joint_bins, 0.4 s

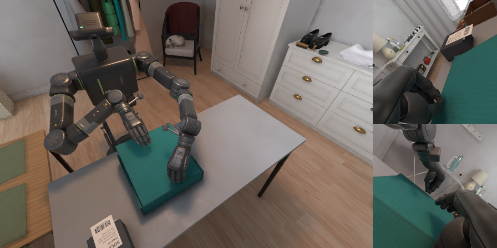R joints 79 21 -71 124 16 -103 75, 503 -9 147, 42 3 -91, 90 6 42, 96, tips 14 -17 121, 21 105 124, 4 106 125, -13 106 122, -28 104 102. L joints 90 12 -71 42 102 -48 -38, 732 13 107, 17 -24 -95, -55 78 -30, 0, tips 14 -43 123, 22 -52 125, 4 -50 125, -13 -51 122, -28 -52 110. Torso joints 190. Base. Camera 1069 -138 782, -59 38 -71, 56 83 -1

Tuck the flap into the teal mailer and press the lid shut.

128 128 128 128 128 128 128 255 129 128 128 128 128 128 128 128 128 128 128 128 128 128 128 128 124 130 120 130 127 122 0 128 128 128 128 128 128 128 128 128 128 128 128 128 128 128 128 128 128 128
